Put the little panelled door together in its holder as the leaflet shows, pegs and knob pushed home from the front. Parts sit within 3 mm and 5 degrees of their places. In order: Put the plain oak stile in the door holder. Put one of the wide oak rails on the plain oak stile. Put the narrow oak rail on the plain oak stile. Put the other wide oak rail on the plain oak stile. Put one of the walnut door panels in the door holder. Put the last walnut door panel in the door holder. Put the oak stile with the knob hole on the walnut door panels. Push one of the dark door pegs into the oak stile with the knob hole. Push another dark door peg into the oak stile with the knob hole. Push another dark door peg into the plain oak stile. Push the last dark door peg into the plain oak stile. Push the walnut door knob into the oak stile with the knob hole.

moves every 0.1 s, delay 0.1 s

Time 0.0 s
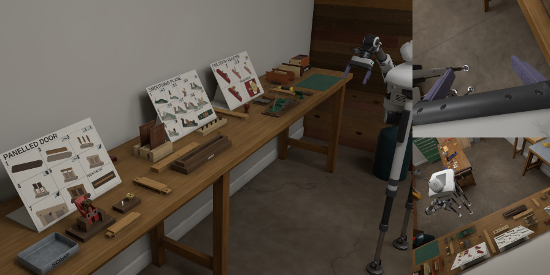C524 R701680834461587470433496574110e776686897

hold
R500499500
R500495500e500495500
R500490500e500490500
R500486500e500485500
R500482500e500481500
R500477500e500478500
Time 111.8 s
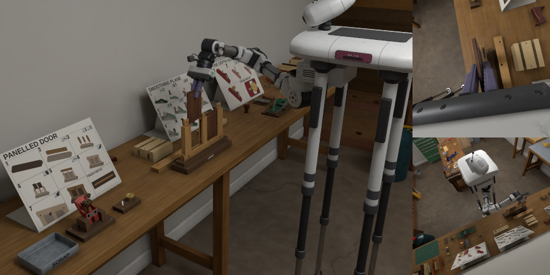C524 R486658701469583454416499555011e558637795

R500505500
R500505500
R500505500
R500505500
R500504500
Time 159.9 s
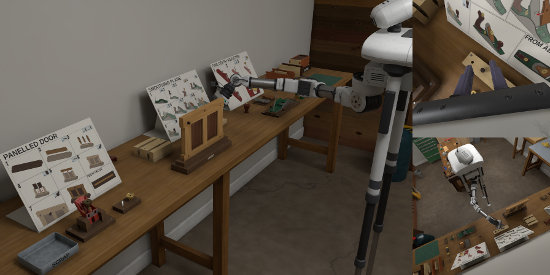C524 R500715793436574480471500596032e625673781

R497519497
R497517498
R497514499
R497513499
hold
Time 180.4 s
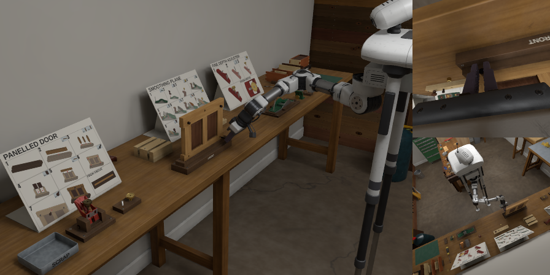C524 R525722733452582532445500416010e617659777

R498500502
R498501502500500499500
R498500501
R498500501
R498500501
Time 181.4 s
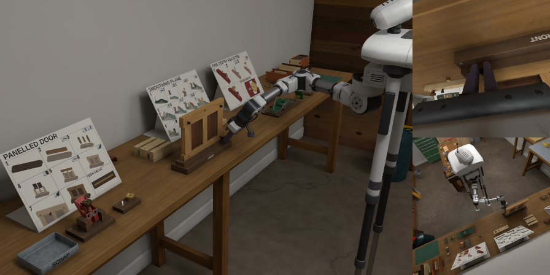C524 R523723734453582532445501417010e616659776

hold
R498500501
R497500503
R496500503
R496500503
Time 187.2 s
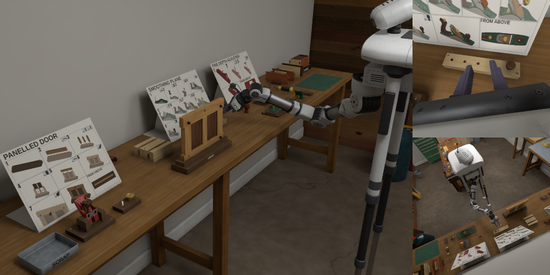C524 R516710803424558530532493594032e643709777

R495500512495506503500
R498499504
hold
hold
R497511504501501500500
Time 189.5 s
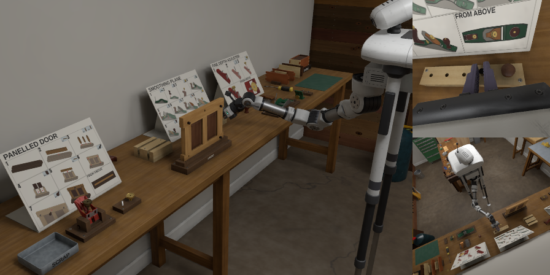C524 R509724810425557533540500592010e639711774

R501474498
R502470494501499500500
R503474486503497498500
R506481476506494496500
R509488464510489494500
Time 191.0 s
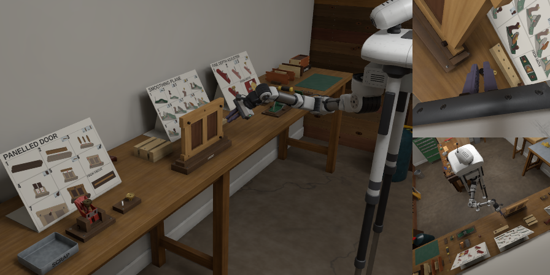C524 R526705753430569518451436559010e642693785

R505499458520477488500
R502501458519477488500
R498502458519477488500
R495503459520477488500
R492505459520477488500
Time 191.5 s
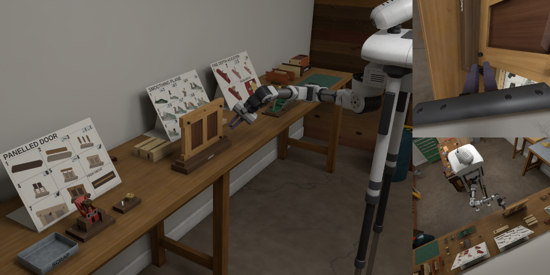C524 R527706730439577518422437505010e627676782

R488506459519477488500
R483508460519477488500
R479510461520477489500
R475511461520477489500e460484462
R471513461519477489500
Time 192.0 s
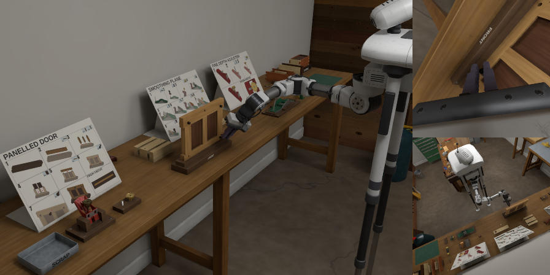C524 R518711708447581524422464450010e605663766

R467515461519477489500
R466515463518479490500
R468514466515483491500
R473512472511487494500
R480509479506491497500
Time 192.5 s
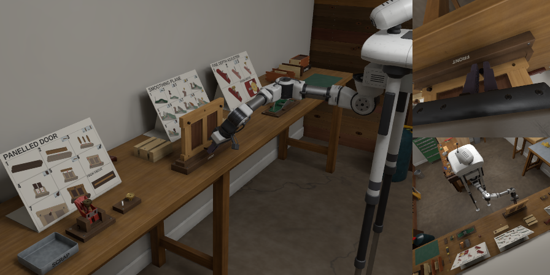C524 R501719689452582532442497419010e588659739

R488505488503495498500
R495502496
hold
hold
R500500500
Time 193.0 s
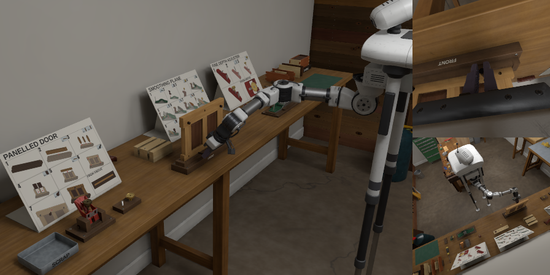C524 R498721686452582532445500416010e587660734

R496501497
R490503492
R485505489
R483505487
R484504491500499501500
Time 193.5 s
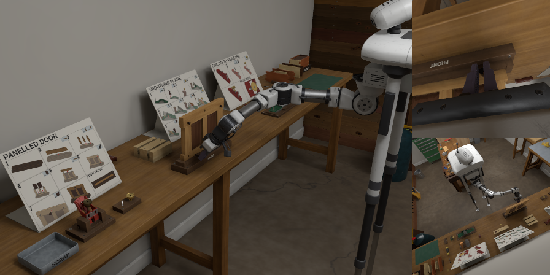C524 R493722681452582532445501416010e584662726

R488502497
R492501501
hold
R499500500
hold
hold
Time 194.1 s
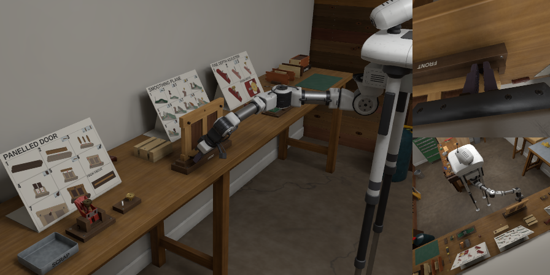C524 R489723681451581532446500416010e584663723

hold
R499499501
R498499502
R498500502
R498500501
hold
R499500501
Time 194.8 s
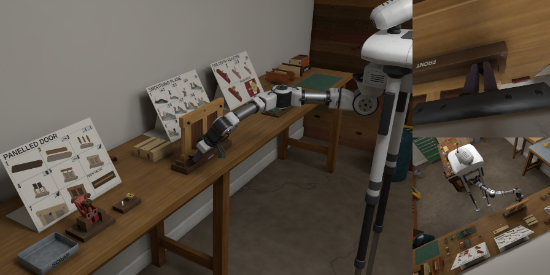C524 R488723681451581532446500416010e584663723

R498500501
R498500501
R499500501
R499500501
R498500502
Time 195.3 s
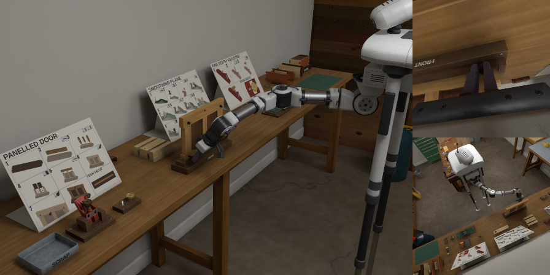C524 R487723682451581532446500416010e584663722

R498500502
R497500502
R496500502
R496500502
R497500502
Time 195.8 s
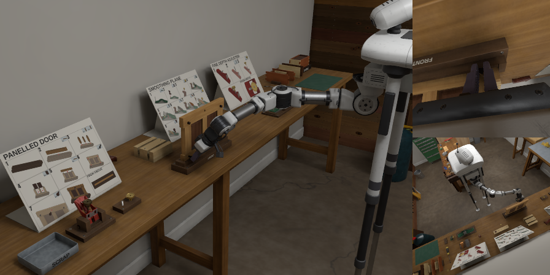C524 R485723683451581532446500416010e583663721

R497500502
R496500502
R496500503
R496500503
R497500503
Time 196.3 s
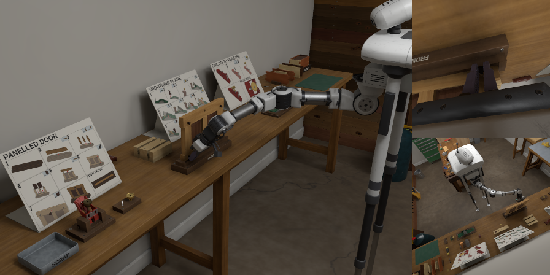C524 R483723684451581532446500416010e583663721

R497500502
R496500503
R496499503
R500500500
hold
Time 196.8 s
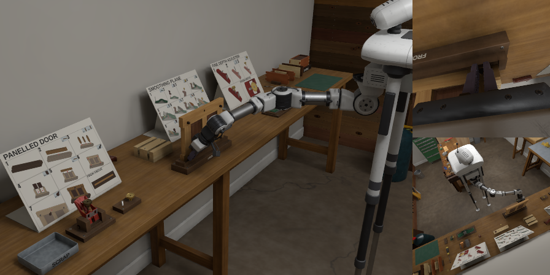C524 R482723685452582531446500416010e583663720

hold
hold
hold
hold
hold
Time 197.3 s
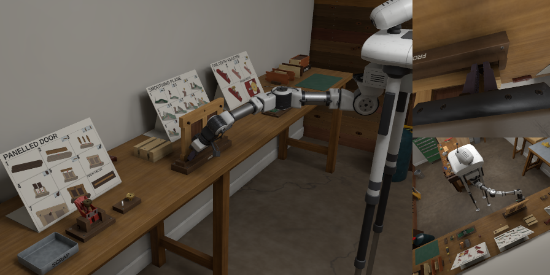C524 R483723685451581532446500416010e583663720

hold
R500500500500500500522
hold
hold
hold
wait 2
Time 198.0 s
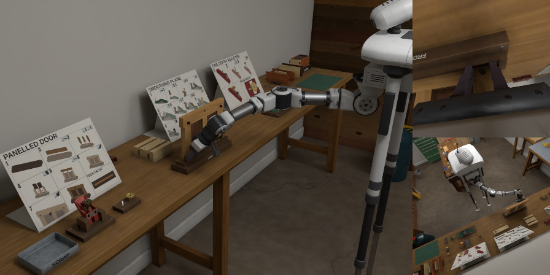C524 R482723685451581532446500416032e583663720

R505500497
R513500492
R520500489500501500500
R524500489
R527499500498504501500
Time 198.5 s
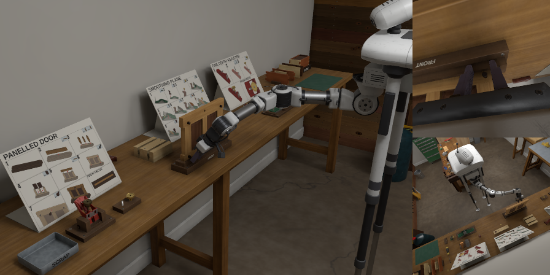C524 R491723681451581532445500416032e584662724

R530498517495507502500
R533497532491511503500
R537497539488515503500e523503556
R540496541486518504500
R540497542484520504500
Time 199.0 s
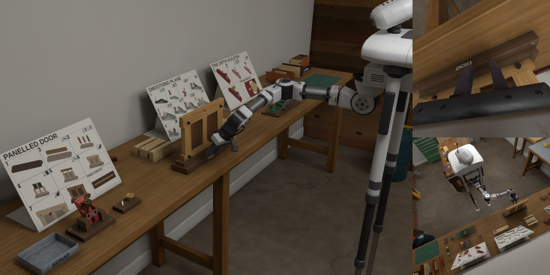C524 R509721697453584528428482432032e594662750

R539497544483522505500
R537497545482525506500
R533496546481526506500e545518545
R529496547481526506500e547521540
R524497549481526506500e547523533
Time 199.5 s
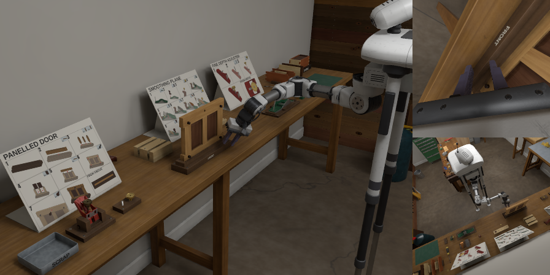C524 R527718721454587519412458480032e616669776

R518496549482526506500
R513496548482526507500
R509497548482526507500
R505497549482525507500
R501497550482525507500
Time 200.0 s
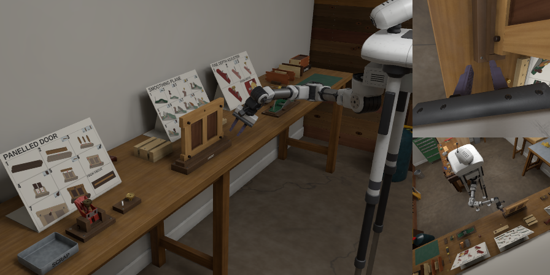C524 R533716748451586511422451539032e639680787

R496496550482526507500
R493496550483526508500e516520500
R492496551483526508500e513519499
R491496553482526508500e509516498
R490495555483525508500
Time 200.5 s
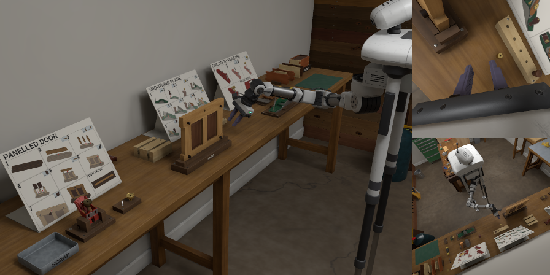C524 R529714776444583507459465584032e647690788

R490496556483524508500
R490495556484523509500
R490495557485522508500
R491495554487519507500
R492495549490516506500
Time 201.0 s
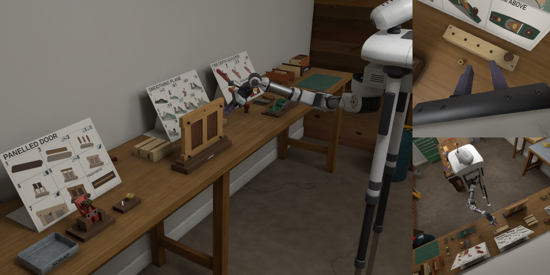C524 R523711806436577507501491600032e646692787

R493496540493512505500
R494497529496507503500
R496498518498504502500
hold
hold
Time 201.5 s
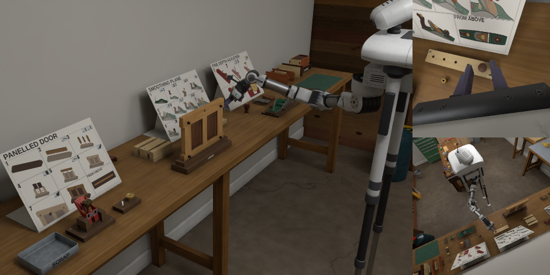C524 R520710820434574509515500599032e642689786

hold
R500500500
R499505500500500500512
R498513499
R496520499
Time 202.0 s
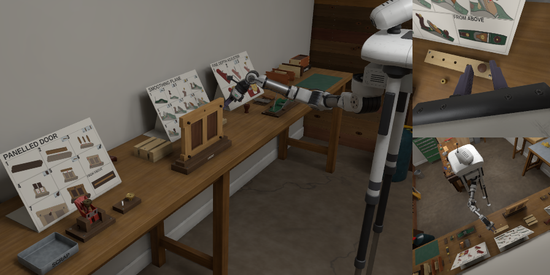C524 R520713820434574510514500599038e642691786

R495523500
R495523500
R496519500501500500500
R496516500
R496514500
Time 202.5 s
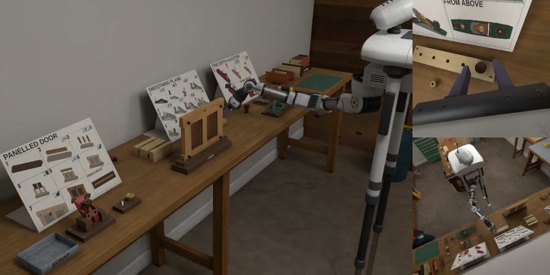C524 R517724820434574510514499599044e641694784

R498511500
R499505500
hold
hold
hold
R500500500500500500460
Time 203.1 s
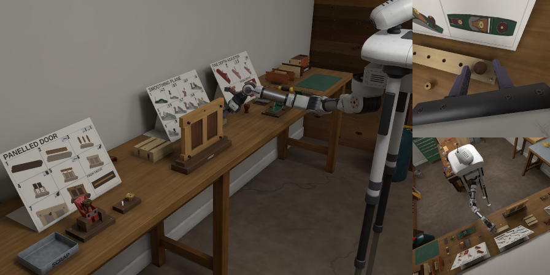C524 R517727820434574510514499599044e640695783

R500500500500500500460
R500500500500500500460
hold
R500500500500500500465
hold
hold
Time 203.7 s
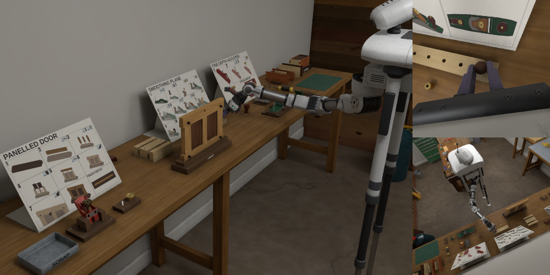C524 R517727820434574510514499599023e640695783

hold
R500494500
R500483500
R501474499
R503471495500499499500
R507473487503495499500
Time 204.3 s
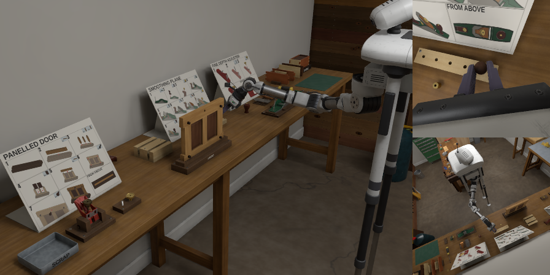C524 R517717819434574510514499599023e640691785

R512479476508491498500e514501505
R518485467513485496500
R521489458517479495500
R521490454519476494500
R517490454520476493500
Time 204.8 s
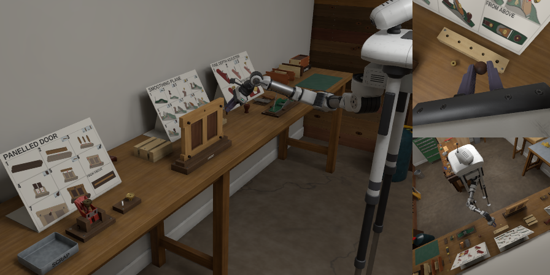C524 R527708800435576510484473595023e651692788

R511489457520476493500
R507489459521475493500
R503489461521475493500
R501488462521476493500
R499487463521476493500
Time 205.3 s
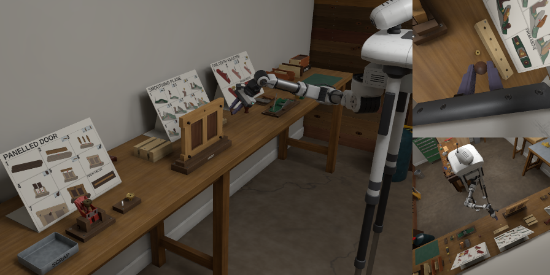C524 R531702778439578513442445561023e651682791

R499487464522476493500
R498487465522477493500
R498487464522477493500
R499487464522477493500
R498487464522478493500e480473495
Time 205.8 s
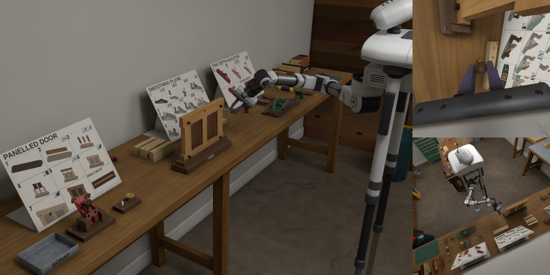C524 R531695759441578521421439504023e643666791

R498486464522478493500
R498486462523479493500
R498485461523479492500
R497484459523479492500
R494482457524480492500
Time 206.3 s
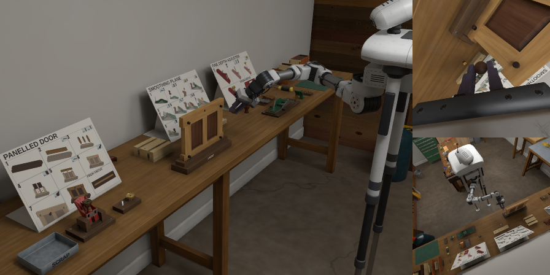C524 R531687738441575531424461448023e629648784

R487480456524480492500
R479479459522482493500
R472481467519485494500e466479465
R471484476515489496500
R475489486510492497500
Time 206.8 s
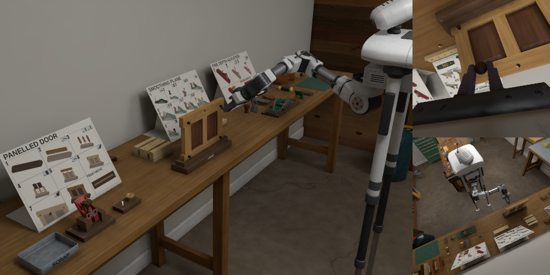C524 R519678718438567541442496419023e611634766

R484493493505495499500
hold
R499499499
R500500500500500500500
hold
R496501496
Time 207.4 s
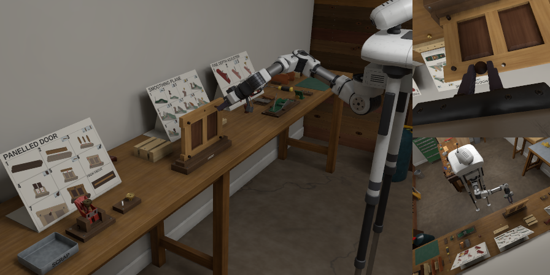C524 R515676716437566541445500416023e609632763

R489502488499500499500
R483504483498500498500
R481504481498500497500
R483503485
R486502493
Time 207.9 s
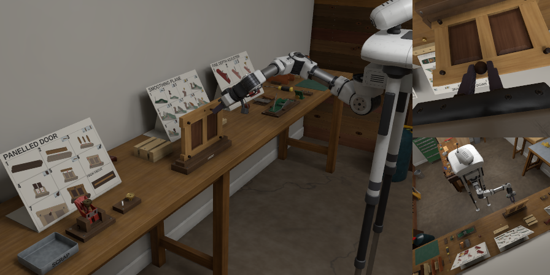C524 R508677709440569540445500416023e602634754

R491501499
hold
hold
R500500500
hold
R499500501
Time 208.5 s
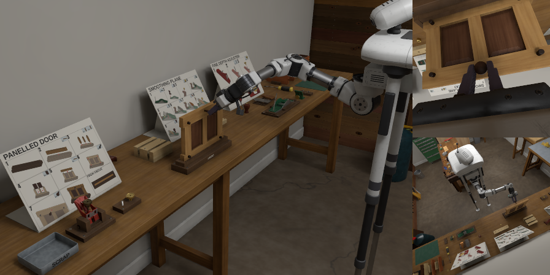C524 R505678708439569540445500416023e600635753

R498500502
R496500503
R496500503499500499500
R496500503
R496500503
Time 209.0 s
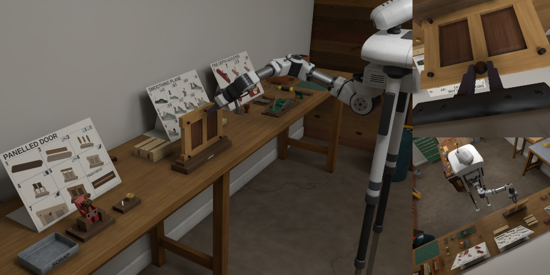C524 R503678709440570539445500416023e600635753

R495500503
R495500503
R496500503
R496500503
R496500503
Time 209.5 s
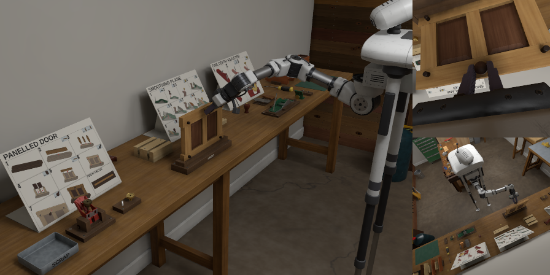C524 R501678711440570539445500416023e600636752

R496500503
R496500503
R495499503
R495499503
R496500503
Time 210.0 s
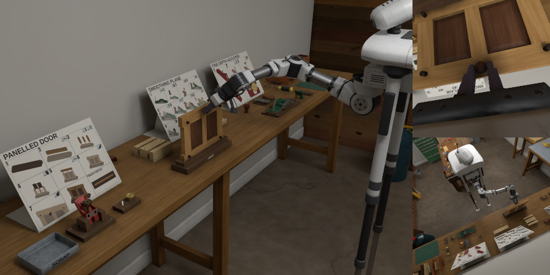C524 R498678713440570539445500416023e599636752

R496500503
R496500504
R495500504
R496499503
R495499503501501501500
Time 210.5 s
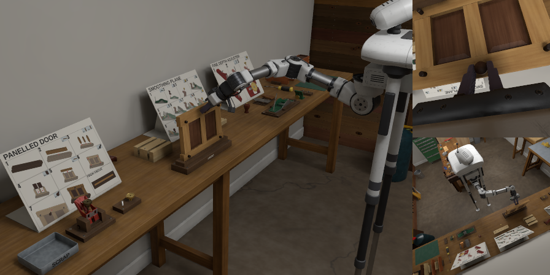C524 R496678714441570539446500416023e599637751

R494500504
R500500500500500500500
hold
R500500500500500501500
hold
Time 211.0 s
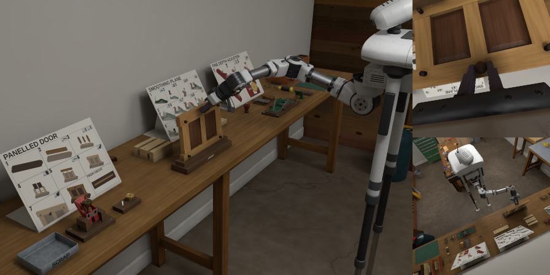C524 R496678714440570539445500416023e599636751

hold
hold
R499500501500500500521
hold
hold
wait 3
